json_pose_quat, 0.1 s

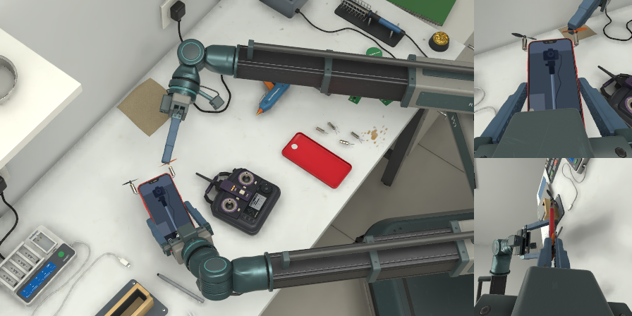R 845 -146 126, 34 89 -31, 6 -35 -93, 4. L 851 -24 89, 31 -82 -47, -93 -35 0, 78. Camera 862 709 1636, -10 -48 -87, -99 14 3
{"right": {"position": [0.845, -0.146, 0.126], "rotation": [0.564, -0.807, 0.072, -0.159], "gripper": 0.004}, "left": {"position": [0.851, -0.024, 0.089], "rotation": [0.292, 0.706, -0.487, 0.422], "gripper": 0.078}}

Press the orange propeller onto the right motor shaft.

{"right": {"position": [0.847, -0.150, 0.128], "rotation": [0.565, -0.807, 0.066, -0.160], "gripper": 0.000}, "left": {"position": [0.851, -0.025, 0.090], "rotation": [0.293, 0.707, -0.486, 0.423], "gripper": 0.068}}
